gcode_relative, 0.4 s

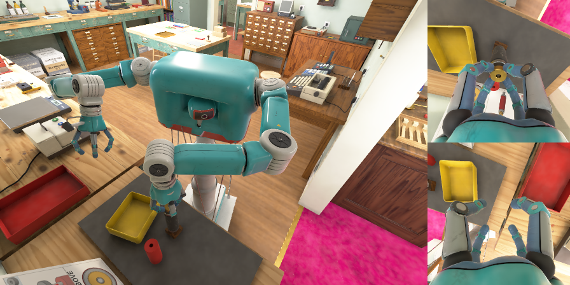R 415 -259 1104, 36 3 -93, -62 -74 -26, 58, tips 0 -36 123, 35 0 123, 0 35 123, -35 0 123. L 493 57 1046, -2 -2 -100, -72 69 0, 26, tips 0 19 123, 20 0 123, 0 -20 123, -19 0 124. Base. Camera 763 259 1595, -72 -20 -67, -31 95 5

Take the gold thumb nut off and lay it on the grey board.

T2 G91 G1 X0.4 Y0.2 Z0.3 A1.0 B0.0 C45.5 S7.4
T2 M100 (thumb) 0.0 -9.4 -5.7
T2 M100 (index) -14.6 0.0 -8.9
T2 M100 (middle) 0.0 14.8 -8.5
T2 M100 (ring) 14.2 0.0 -8.9
